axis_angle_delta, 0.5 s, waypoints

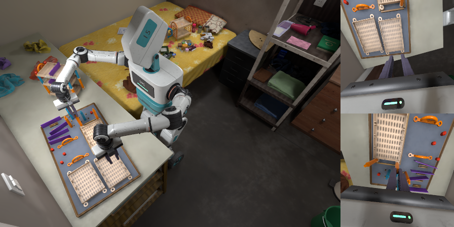R 528 -256 168, 0 0 -100, 99 -15 0, 8. L 540 220 262, 0 0 -100, -99 13 0, 27. Base. Camera 650 701 1218, -44 -41 -80, -70 71 3

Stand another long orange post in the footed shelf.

right position: 0.0 0.0 -2.3; gripper: 0.1
base: 0.0 0.0 0.0
